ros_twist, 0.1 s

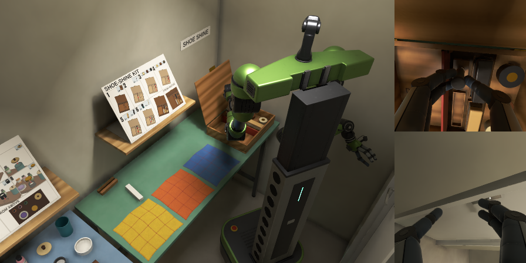R -139 -488 976, -94 -16 -29, -32 27 91, 66, tips 0 -42 145, 12 41 147, -12 41 146. L 596 -18 925, 3 9 -100, 49 -87 -6, 12, tips 0 15 144, 12 -14 146, -12 -14 146. Base. Camera -888 858 2240, 70 -29 -66, -38 -92 0

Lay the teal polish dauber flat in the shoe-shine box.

right_twist: {linear: {x: 0.000, y: 0.000, z: 0.000}, angular: {x: 0.00, y: 0.00, z: 0.00}}
right_gripper: {position: 0.066}
right_thumb: {thumb_x: 0.000, thumb_y: 0.000, thumb_z: 0.000}
right_index: {index_x: 0.000, index_y: 0.000, index_z: 0.000}
right_middle: {middle_x: 0.000, middle_y: 0.000, middle_z: 0.000}
left_twist: {linear: {x: -0.001, y: -0.005, z: -0.010}, angular: {x: 0.00, y: 0.00, z: 0.00}}
left_gripper: {position: 0.000}
left_thumb: {thumb_x: 0.000, thumb_y: 0.000, thumb_z: 0.000}
left_index: {index_x: 0.000, index_y: 0.000, index_z: 0.000}
left_middle: {middle_x: 0.000, middle_y: 0.000, middle_z: 0.000}
cmd_vel: {linear: {x: 0.000, y: 0.000}, angular: {z: 0.00}}
